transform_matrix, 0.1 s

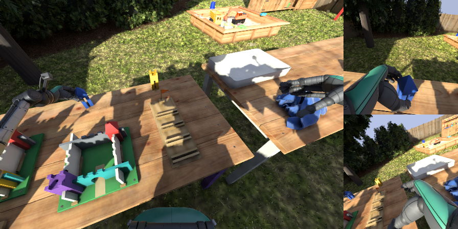R 416 -337 300, 14 81 -57, 98 -18 -1, 96, tips 15 -12 123, 21 106 124, 4 106 125, -13 107 122, -28 104 102. L 671 493 78, 43 -49 -76, -75 -66 0, 63, tips 15 -8 125, 21 -85 125, 4 -86 125, -13 -86 122, -28 -88 109. Base. Head 0 41. Camera 147 0 550, 64 0 -77, 0 -100 0
right matrix: 0.106 0.984 0.141 0.416 0.564 -0.177 0.807 -0.337 0.819 -0.006 -0.574 0.300; gripper: 0.096; thumb: 0.015 -0.012 0.123; index: 0.021 0.106 0.124; middle: 0.004 0.106 0.125; ring: -0.013 0.107 0.122; little: -0.028 0.104 0.102
left matrix: 0.499 -0.754 0.427 0.671 -0.573 -0.657 -0.490 0.493 0.650 0.000 -0.760 0.078; gripper: 0.063; thumb: 0.015 -0.008 0.125; index: 0.021 -0.085 0.125; middle: 0.004 -0.086 0.125; ring: -0.013 -0.086 0.122; little: -0.028 -0.088 0.109
base: 0.000 0.000 0.000
head: -0.001 0.723

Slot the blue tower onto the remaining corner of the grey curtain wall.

right matrix: 0.107 0.984 0.141 0.416 0.564 -0.177 0.807 -0.337 0.819 -0.007 -0.574 0.300
left matrix: 0.500 -0.754 0.427 0.670 -0.573 -0.657 -0.490 0.493 0.650 0.000 -0.760 0.078; gripper: 0.039; thumb: 0.017 -0.024 0.125; index: 0.021 -0.075 0.126; middle: 0.004 -0.077 0.126; little: -0.028 -0.089 0.109
